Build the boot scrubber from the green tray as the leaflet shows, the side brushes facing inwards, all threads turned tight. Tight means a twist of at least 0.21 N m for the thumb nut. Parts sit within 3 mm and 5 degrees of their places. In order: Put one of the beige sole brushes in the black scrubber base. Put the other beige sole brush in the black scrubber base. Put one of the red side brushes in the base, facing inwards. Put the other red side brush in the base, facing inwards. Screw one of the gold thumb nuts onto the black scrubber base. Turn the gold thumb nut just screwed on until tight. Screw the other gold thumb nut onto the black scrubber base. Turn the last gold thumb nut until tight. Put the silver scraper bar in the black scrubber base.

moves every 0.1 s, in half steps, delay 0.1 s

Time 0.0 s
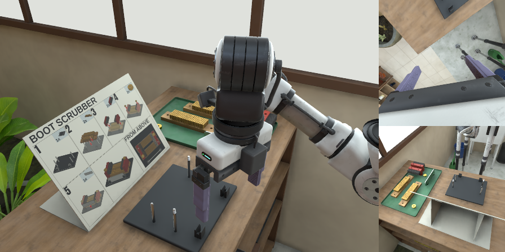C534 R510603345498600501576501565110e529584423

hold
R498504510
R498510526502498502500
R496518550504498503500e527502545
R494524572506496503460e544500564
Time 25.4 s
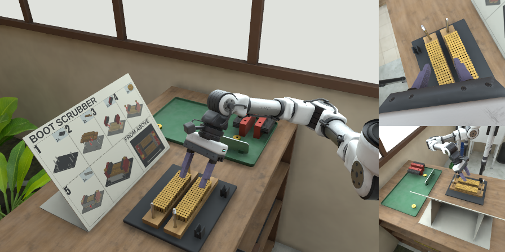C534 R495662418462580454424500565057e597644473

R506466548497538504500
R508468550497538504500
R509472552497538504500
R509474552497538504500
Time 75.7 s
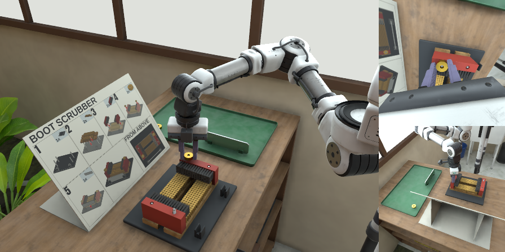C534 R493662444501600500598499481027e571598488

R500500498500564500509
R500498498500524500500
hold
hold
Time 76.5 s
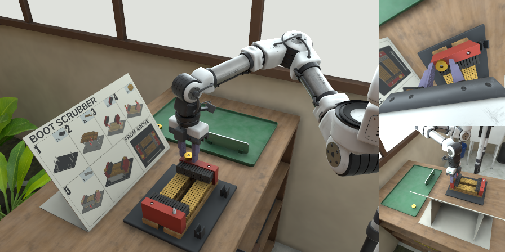C534 R493662444501600500580499440036e572594487

R498500502500398500500
R500502502500394500500
R500500500500392500500
R500500500500392500500
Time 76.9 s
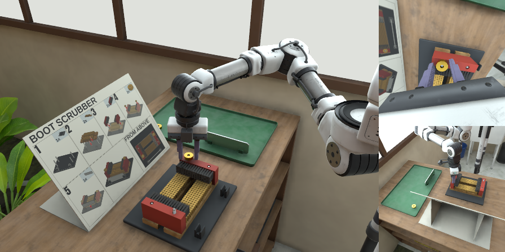C534 R493662444501600500600499502036e571600489

R500500500500392500500
R500500500500392500500
R500500500500392500500e491532505
R500500500500394500500
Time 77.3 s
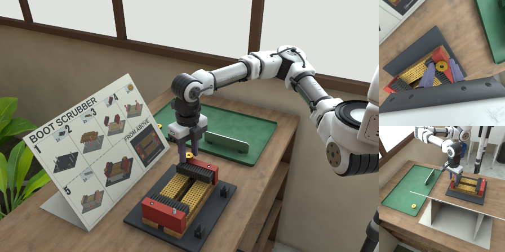C534 R493662444501600500569500573036e570606490

R500500500500394500500
R502500500500392500500
R500500500500392500500
R500502500500394500500
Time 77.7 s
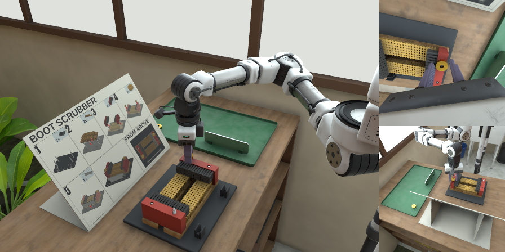C534 R493662444501600500497500600036e569612491

R500500500500394500500
R500500500498392500500
R500500500498392500500e502498500
R500500500500392500500
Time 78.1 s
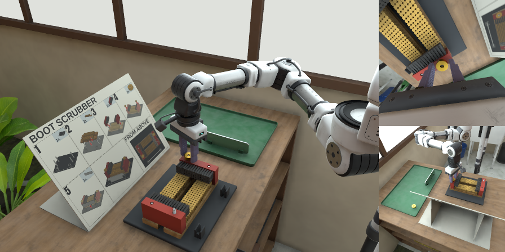C534 R493662444501600500427501569036e568616491

R500500500500392500500
R500500500500392500500
R500500500500394500500e498502500
R500500500500394500500e504480499
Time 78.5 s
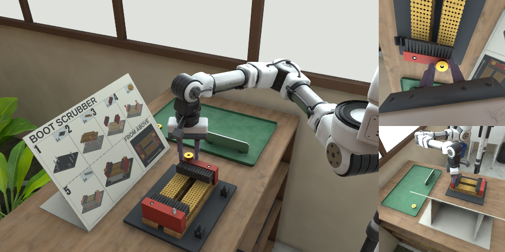C534 R493662444501600500400501497036e568617492

R500500500500392500500
R500500500498392500500
R500500500498392500500
R500500500500394500500e500486498
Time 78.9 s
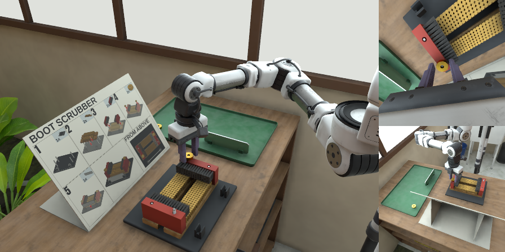C534 R493662444501600500431500427036e568616491

R500500500500394500500e504478499
R500500500500400500500
R500500500500436500500
R500500500500476500500
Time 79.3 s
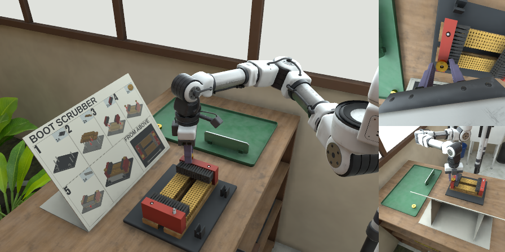C534 R493662444501600500501500400036e568615491

R500500500500496500500
R500500500500500500464
hold
hold
hold
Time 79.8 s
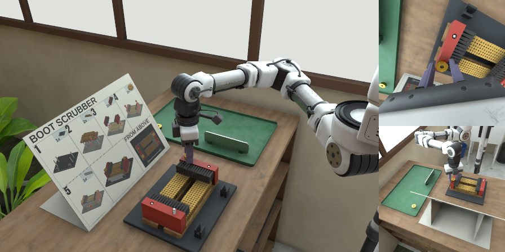C534 R493662444501600500512500401036e568616491

hold
hold
hold
hold
R500500500500544500500
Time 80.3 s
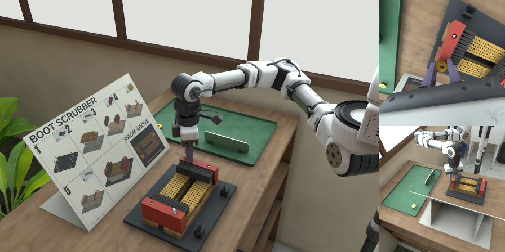C534 R493662444501600500512500401027e568616491

R500500500500588500500
R500500500500606500500
R500500500500606500500
R500500500500606500500
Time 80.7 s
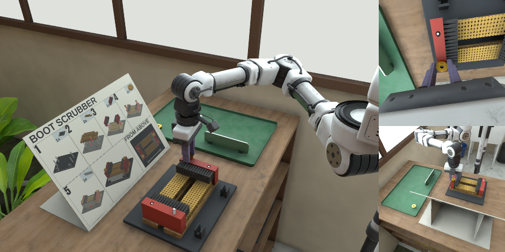C534 R493662444501600499454500411027e569613491

R500500500502608500500
R500500500502608500500
R500500500500608500500
R500500500500608500500
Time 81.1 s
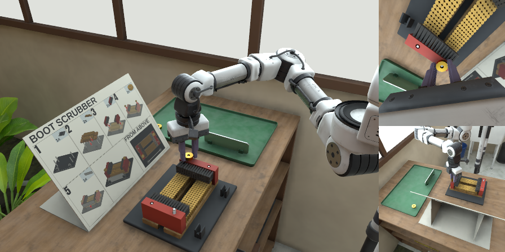C534 R493662444501600500405501470027e570608490

R500500500500608500500
R500500500500606498500
R500500500500606498500
R500500500500608500500
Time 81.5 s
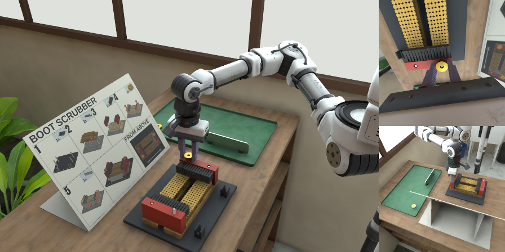C534 R493662444501600500411501546027e571602489

R500500500500608500500e503476492
R502500500500608498500e500498500
R502500500500608500500
R502500500500606500500e500506502
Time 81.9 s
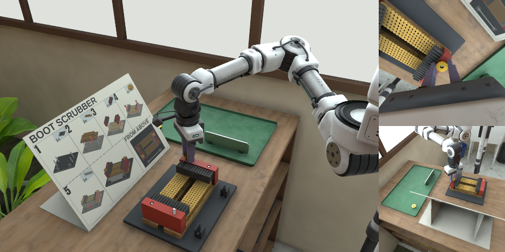C534 R493662444501600499470501595027e571597488

R502500500500606498500e497510504
R502500498500608498500
R502500498500608498500e496502499
R502500498500608500500e498508502
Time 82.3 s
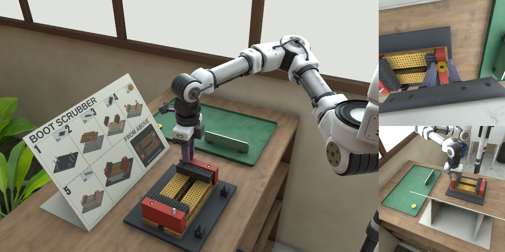C534 R493662444501600500546500589027e571597488

R502500498500608500500e500500500
R502500498500606498500e498506502
R500500498500606498500
R500500498500608500500e499492496
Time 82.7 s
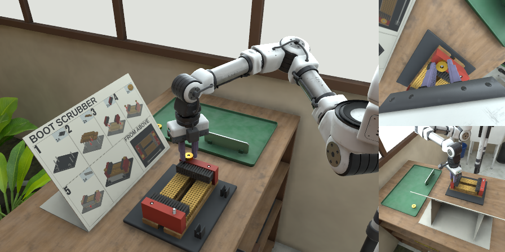C534 R493662444501600500595499530027e571598488

R500500498500608500500e498506502
R500500498500608500500
R500500498500600500510
R500500498500564500509e501486494
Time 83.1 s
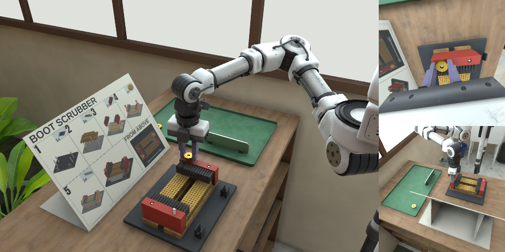C534 R493662444501600500589499454027e571597488

hold
hold
R500500500500492500500
R500500500500456500500
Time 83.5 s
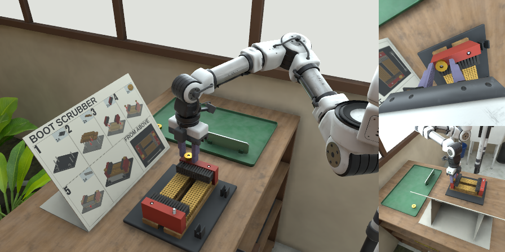C534 R493662444501600500579499438036e572595487

R500500500500416500500
R500500502500396500500
R500500500500394500500
R500500500500394500500
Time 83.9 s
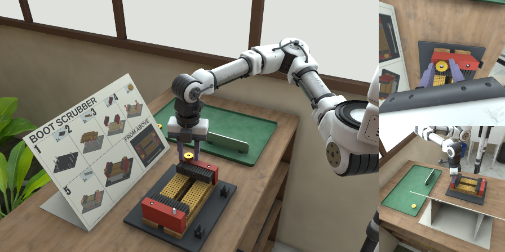C534 R493662444501600500600499493036e571599488

R500500500500392500500e494536509
R500500500500392500500
R500502500500392500500
R500502500500394500500
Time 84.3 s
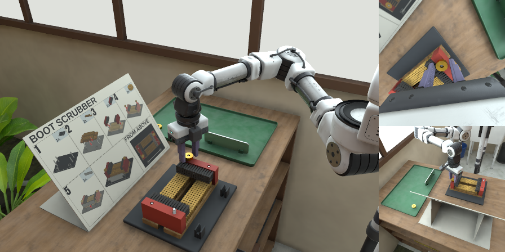C534 R493662444501600500575500566036e570606490

R500500500500394500500
R500500500500392500500
R500500500500392500500
R500500500500392500500e495528503
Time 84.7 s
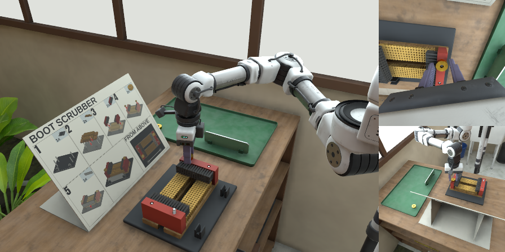C534 R493662444501600500507500600036e569611491

R500500500500394500500
R500500500500394500500
R500500500500392500500
R500500500500392500500e500488498
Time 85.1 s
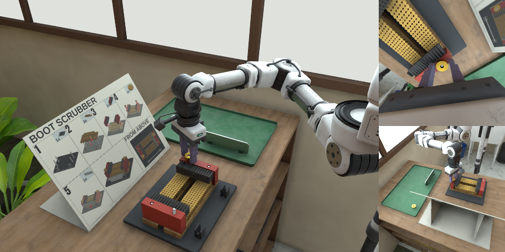C534 R493662444501600500434501576036e568616492

R500500500500392500500
R500500500500394500500
R500500500498394500500
R500500500498392500500e498494498
